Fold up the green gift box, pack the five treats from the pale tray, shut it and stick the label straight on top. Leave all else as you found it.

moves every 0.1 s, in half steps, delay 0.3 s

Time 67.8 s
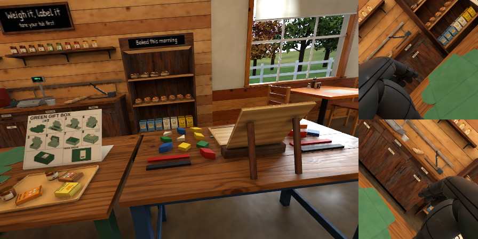C518 R242535413489594533472465590081t513490603i518589604m503590605r489590602l476588586e309519331 L194551380504594534490535407081t513510603i518411604m503410605r490410602l476412586e136524289

B544543502
B540539502
B534534502
B527526502
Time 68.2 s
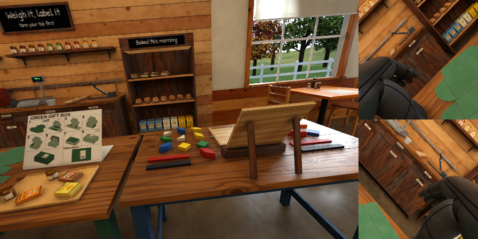C518 R221535431490594533471466590081t513490603i518589604m503590605r489590602l476588586e289519348 L173551397504594534490534407081t513510603i518411604m503410605r490410602l476412586e117524305

B518517501
hold
hold
hold
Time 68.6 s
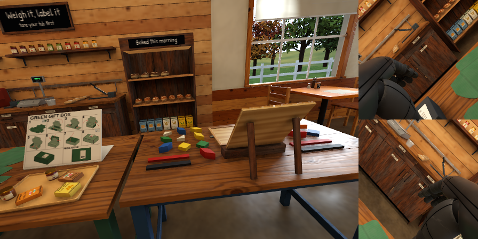C518 R204535445490594532471466589081t513490603i518589604m503590605r489590602l476588586e274519362 L156552411504594534491534407081t513510603i518411604m503410605r490410602l476412586e101524318

hold
hold
hold
hold
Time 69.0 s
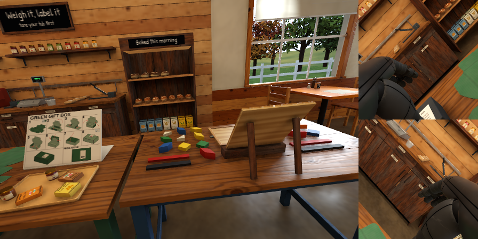C518 R203535445489594533471465589081t513490603i518589604m503590605r489590602l476588586e272519364 L156551412504594535491535407081t513510603i518411604m503410605r490410602l476412586e099524320

hold
hold
hold
hold
